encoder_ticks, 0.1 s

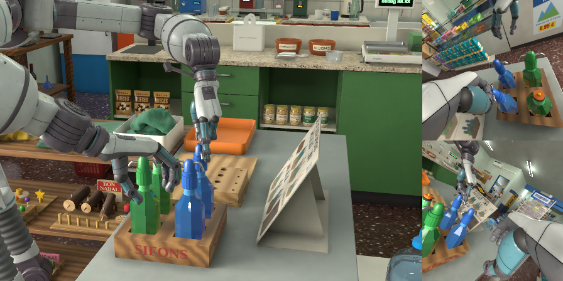R joints 41 105 -64 129 2 -9 83, 481 -445 255, 30 10 -95, 89 32 32, 49, tips 22 23 153, 30 93 154, 6 93 154. L joints 93 23 -92 98 82 -61 1, 609 -122 252, -5 21 -98, -26 94 21, 0, tips 36 -99 113, 32 -130 154, 8 -50 80. Torso joints 554. Camera 538 -1571 743, 6 95 -32, 100 -6 1
2516,3241,1322,3514,2076,1941,2992,49,22,23,153,30,93,154,6,93,154,3108,2309,998,3166,2982,1352,2059,0,36,-99,113,32,-130,154,8,-50,80,554

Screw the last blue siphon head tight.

2515,3242,1323,3517,2077,1938,2992,50,22,23,153,30,93,154,6,93,154,3108,2321,992,3225,2954,1351,2108,0,37,-103,108,30,-122,156,8,-50,80,554
